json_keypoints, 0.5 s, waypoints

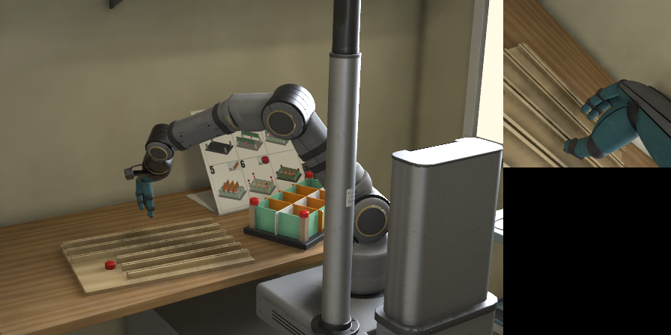R 493 287 976, 0 0 -100, 99 -13 0, 40, tips 12 13 105, 18 65 105, 3 66 106. Base. Camera -1020 942 1597, 81 -50 -30, -53 -85 0
{"arm": {"points": [493.6, 287.2, 1095.8, 463.3, 290.5, 975.8, 522.9, 282.9, 975.7], "thumb": [12.4, 12.8, 104.9], "index": [17.7, 65.3, 105.3], "middle": [3.0, 65.6, 105.8]}, "base": [0.0, 0.0, 0.000]}

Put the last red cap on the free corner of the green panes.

{"arm": {"points": [472.3, 390.5, 1041.0, 441.9, 394.2, 921.1, 502.0, 386.7, 920.9], "thumb": [12.7, 12.6, 104.9], "index": [17.7, 65.4, 105.3], "middle": [3.0, 65.7, 105.7]}, "base": [0.1, 0.1, 0.000]}
